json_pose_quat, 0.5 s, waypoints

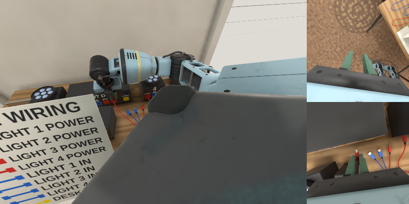R 546 -328 118, 18 -18 -97, -70 -72 0, 10. L 288 570 332, 35 0 -94, -1 -100 0, 30. Base. Head -58 48. Camera 139 -67 565, 36 -57 -74, -85 -53 0
{"right": {"position": [0.546, -0.328, 0.118], "rotation": [0.050, 0.918, -0.374, 0.119], "gripper": 0.010}, "left": {"position": [0.288, 0.570, 0.332], "rotation": [0.002, -0.984, 0.003, -0.175], "gripper": 0.030}, "base": [0.000, 0.000, 0.000], "head": [-1.011, 0.838]}

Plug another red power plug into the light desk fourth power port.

{"right": {"position": [0.552, -0.331, 0.085], "rotation": [0.050, 0.919, -0.373, 0.119], "gripper": 0.000}, "left": {"position": [0.288, 0.570, 0.331]}}
